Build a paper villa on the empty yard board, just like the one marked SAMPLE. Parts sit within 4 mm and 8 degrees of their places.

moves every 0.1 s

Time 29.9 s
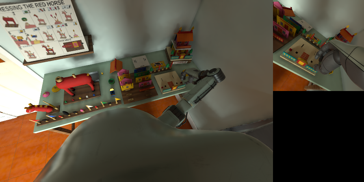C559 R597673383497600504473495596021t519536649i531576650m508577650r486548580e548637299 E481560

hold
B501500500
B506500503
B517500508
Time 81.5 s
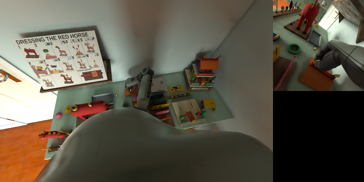C559 R485706380492600500400492498000t520547648i530565650m508565649r487552567e504652301 E481560

R500499500t500499500i500501500m500501500r500499500
hold
Rt500499500
Rt500499500i500501500m500501500
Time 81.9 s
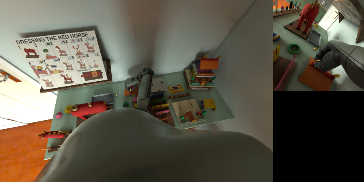C559 R485706380492600500400492498002t520545648i531566650m508566650r487551567e504652301 E481560

Rt500497500i500503500m500503500
Rt500495500i500505500m500506500r500499504
Rr500499506
Ri500503500r500498508
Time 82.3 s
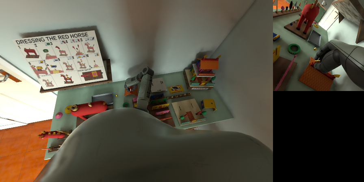C559 R485706380492600500400492498011t520541648i531571650m508572650r487550571e504652301 E481560

R500498500r500499507
R500488500r500499505
R501477499t500499500r500500503
R505469496500501500500r500500502
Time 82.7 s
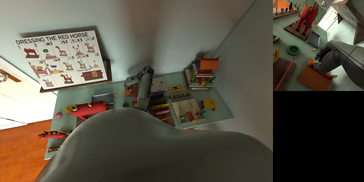C559 R485700380492600501400492498013t520540648i531572650m508572650r487548578e504652301 E481560

R510467493500504500500
R513475489500510501500
R516485486499515501500
R520491484499517500500
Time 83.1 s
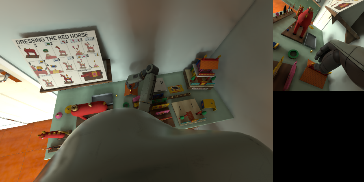C559 R490689376491600502401491512014t520539648i531572650m508572650r487548580e505654295 E481560

R523493482500517500500
R523495482500517501500
R522496483499516501500
R518497486499513500500
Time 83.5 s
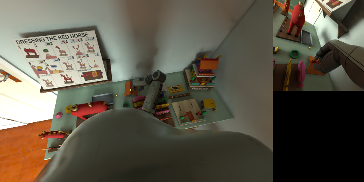C559 R500687369491600504408490537014t520539648i531572650m508572650r487548580e506659283 E481560

R513498490500510499500
R506499495
hold
R500500500
